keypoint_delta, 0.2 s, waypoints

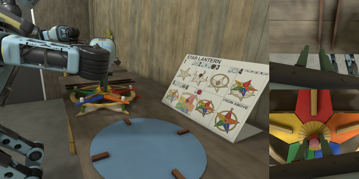R -160 256 830, 0 100 0, 64 0 -77, 29. L -424 181 1169, -1 100 0, 25 0 -97, 28. Base. Camera 338, 1 30 95, 100 -3 0

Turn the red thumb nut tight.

R500502500522500502478500498 L501500500 B501500500
